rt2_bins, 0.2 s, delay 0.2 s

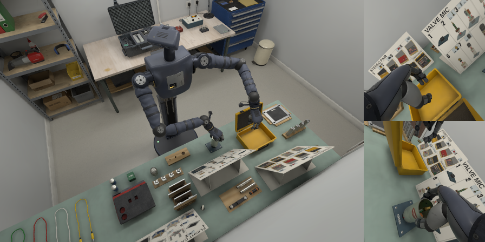R 474 144 933, 2 -2 -100, 76 65 1, 48, tips 15 14 124, 24 76 125, 7 78 126, -10 43 56, -22 42 51. L 540 400 1013, 0 0 -100, -98 19 0, 30, tips 15 -24 124, 23 -69 125, 6 -69 125, -10 -40 66, -21 -39 60. Base. Camera 972 -372 2153, -51 24 -82, 46 89 -3

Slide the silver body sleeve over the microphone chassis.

0 127 128 128 128 128 128 165 127 115 131 129 134 130 128 134 130 128 128 128 128 128 128 128 128 128 128 128 128 175 128 128 128 128 128 128 128 128 128 128 128 128 128 128 128 128 128 128
